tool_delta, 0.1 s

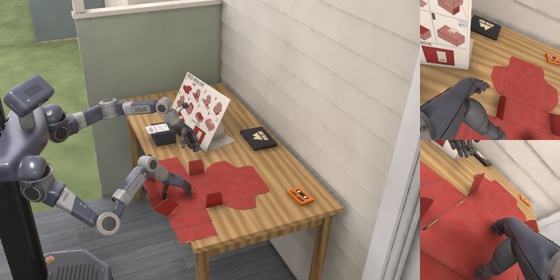R -150 1288 1626, 2 100 0, 93 -2 37, 90, tips 15 -6 124, 21 99 125, 4 100 125, -12 100 122, -28 98 105. L -89 1181 1852, 24 65 -72, -58 -50 -64, 96, tips 15 12 123, 21 -106 124, 4 -106 125, -13 -107 122, -28 -104 103. Base. Camera 2085, 0 52 85, 100 0 0

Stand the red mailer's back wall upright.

R502499505500500500497t504502501i500500500m500499500r500500500l500501500 L483485509496508475500t500500500i500500500m500500500r500500500l500498500 B500500500
